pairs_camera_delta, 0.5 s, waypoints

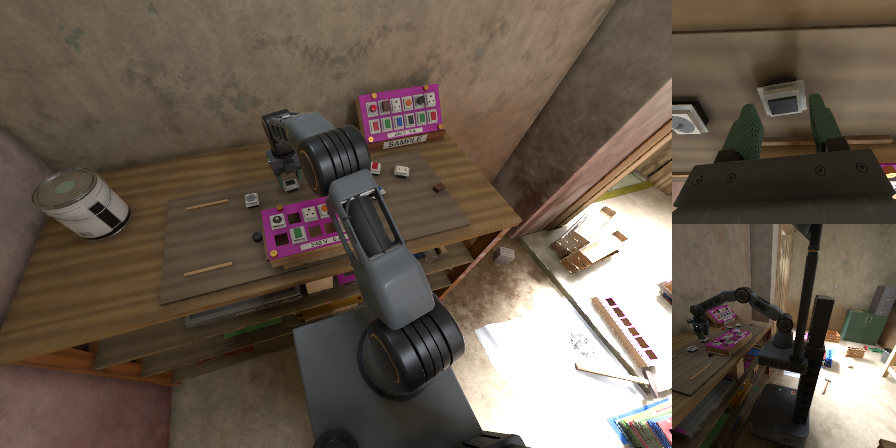R -150 -150 848, 0 58 81, 90 -35 24, 51. Base. Camera 677, 0 -57 -82

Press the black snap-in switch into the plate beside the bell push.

position x=+0 y=+7 z=+10 rotation rx=+0.1 ry=-0.3 rz=-0.4 | base forward=+0 left=+0 turn_left=+0.0
